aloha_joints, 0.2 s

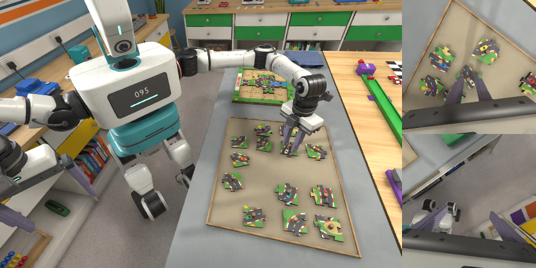R joints -7 126 28 116 130 -89 37, 341 -319 195, 0 0 -100, 0 -100 0, 128. L joints 83 61 -75 88 -94 99 110, 491 386 32, 0 1 -100, 99 -13 0, 32. Torso joints 195. Base. Camera 726 -144 628, -60 36 -71, 58 81 -8
[1.455, 1.059, -1.311, 1.544, -1.637, 1.733, 1.911, 0.25, -0.123, 2.205, 0.480, 2.019, 2.269, -1.550, 0.638, 1.00, 0.195, 0.000, 0.000, 0.000]

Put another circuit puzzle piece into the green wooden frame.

[1.449, 1.061, -1.311, 1.544, -1.638, 1.726, 1.904, 0.00, -0.124, 2.205, 0.480, 2.019, 2.269, -1.550, 0.638, 1.00, 0.195, 0.000, 0.000, 0.000]
